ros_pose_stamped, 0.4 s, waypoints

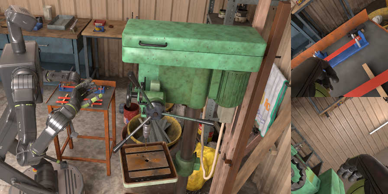R 352 -406 1237, 94 19 27, -16 98 -12, 60, tips 15 9 124, 21 84 125, 4 84 125, -12 85 122, -27 87 109. L 345 326 778, 8 -2 -100, -33 -94 -1, 15, tips 17 -26 106, 17 -68 107, 6 -43 74, -10 -40 66, -22 -39 60. Base. Camera 230 -1418 1864, 27 80 -54, 95 -29 4
right_pose: {position: {x: 0.3521, y: -0.4059, z: 1.2373}, orientation: {x: -0.098, y: 0.595, z: 0.029, w: 0.797}}
right_gripper: {position: 0.0596}
right_thumb: {thumb_x: 0.0149, thumb_y: 0.0095, thumb_z: 0.1243}
right_index: {index_x: 0.0207, index_y: 0.0837, index_z: 0.1251}
right_middle: {middle_x: 0.0041, middle_y: 0.0845, middle_z: 0.1255}
right_ring: {ring_x: -0.0122, ring_y: 0.0847, ring_z: 0.1219}
right_little: {little_x: -0.0274, little_y: 0.0866, little_z: 0.1092}
left_pose: {position: {x: 0.3451, y: 0.3258, z: 0.7781}, orientation: {x: 0.985, y: -0.170, z: 0.040, w: 0.004}}
left_gripper: {position: 0.0148}
left_thumb: {thumb_x: 0.0173, thumb_y: -0.0258, thumb_z: 0.1063}
left_index: {index_x: 0.0172, index_y: -0.0679, index_z: 0.1072}
left_middle: {middle_x: 0.0064, middle_y: -0.0432, middle_z: 0.0741}
left_ring: {ring_x: -0.0099, ring_y: -0.0402, ring_z: 0.0660}
left_little: {little_x: -0.0216, little_y: -0.0389, little_z: 0.0598}
base: {forward: 0.0000, left: 0.0000, turn_left: 0.000}

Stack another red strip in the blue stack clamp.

right_pose: {position: {x: 0.3515, y: -0.4058, z: 1.2376}, orientation: {x: -0.098, y: 0.595, z: 0.029, w: 0.797}}
right_gripper: {position: 0.0598}
right_thumb: {thumb_x: 0.0149, thumb_y: 0.0099, thumb_z: 0.1242}
right_index: {index_x: 0.0209, index_y: 0.0834, index_z: 0.1250}
right_middle: {middle_x: 0.0039, middle_y: 0.0838, middle_z: 0.1252}
right_ring: {ring_x: -0.0122, ring_y: 0.0841, ring_z: 0.1218}
right_little: {little_x: -0.0273, little_y: 0.0866, little_z: 0.1092}
left_pose: {position: {x: 0.2967, y: 0.3421, z: 0.7341}, orientation: {x: 0.985, y: -0.170, z: 0.040, w: 0.004}}
left_thumb: {thumb_x: 0.0172, thumb_y: -0.0256, thumb_z: 0.1063}
left_index: {index_x: 0.0168, index_y: -0.0679, index_z: 0.1071}
left_middle: {middle_x: 0.0064, middle_y: -0.0433, middle_z: 0.0737}
left_ring: {ring_x: -0.0099, ring_y: -0.0403, ring_z: 0.0652}
left_little: {little_x: -0.0214, little_y: -0.0389, little_z: 0.0600}
